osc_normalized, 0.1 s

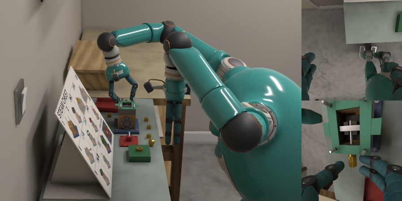R 486 -218 91, -32 -4 -95, 94 10 -32, 26, tips 0 -22 146, 12 21 147, -12 21 146. L 316 310 220, 0 -1 -100, 0 -100 1, 126, tips 0 75 145, 12 -74 147, -12 -74 147. Camera 350 1574 792, 2 -93 -36, -100 -4 4

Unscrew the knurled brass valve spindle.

[0.003, 0.003, -0.006, 0.002, 0.038, 0.001, 0.59, 0.000, 0.000, 0.000, 0.000, 0.000, 0.000, 0.000, 0.000, 0.000, 0.000, 0.000, 0.000, 0.000, 0.000, 0.000, -1.00, 0.000, 0.000, 0.000, 0.000, 0.000, 0.000, 0.000, 0.000, 0.000]
